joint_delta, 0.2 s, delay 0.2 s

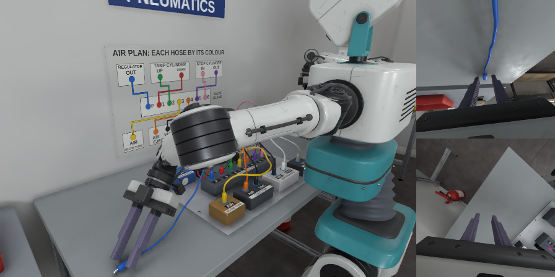R joints 121 78 -109 102 -81 100 -3, 401 -439 172, 0 0 -100, -46 89 0, 36. L joints 105 85 -133 113 -130 98 -40, 286 608 19, -20 68 -71, -96 -27 1, 36. Torso joints 370. Base. Camera -167 798 462, 67 -66 -33, -70 -71 1

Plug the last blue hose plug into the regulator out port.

R503499502498502505500500 L489500505499494493501500 T497 B500500500
